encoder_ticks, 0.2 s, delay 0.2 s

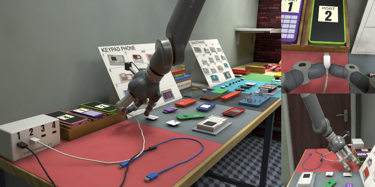R joints 28 59 21 110 17 -28 63, 700 -80 873, 62 0 -79, 2 -100 1, 5, tips 0 -17 158, 30 95 176, 0 12 161, -30 94 176. Torso joints 895. Camera 52 652 1161, 61 -76 -22, -78 -63 1
2370,2722,2287,3299,2238,1732,2759,5,0,-17,158,30,95,176,0,12,161,-30,94,176,895

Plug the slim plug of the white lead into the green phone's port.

2328,2722,2261,3274,2280,1736,2752,0,0,-8,153,30,96,176,0,-2,153,-30,94,176,895
